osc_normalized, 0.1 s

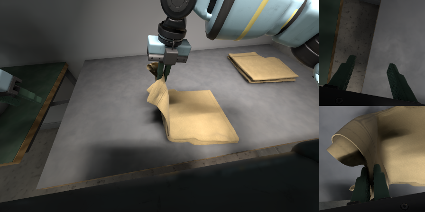R 507 -67 985, -1 15 -99, 0 -99 -15, 8. L 493 379 958, 26 1 -97, 0 -100 -1, 55. Base. Head -9 54. Camera 204 -11 1245, 58 -9 -81, -15 -99 0

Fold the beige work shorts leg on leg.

[0.000, 0.000, -0.002, 0.000, 0.000, 0.000, 0.87, 0.000, 0.000, 0.000, 0.000, 0.000, 0.000, 0.00, 0.000, 0.000, 0.000, 0.000, 0.000]
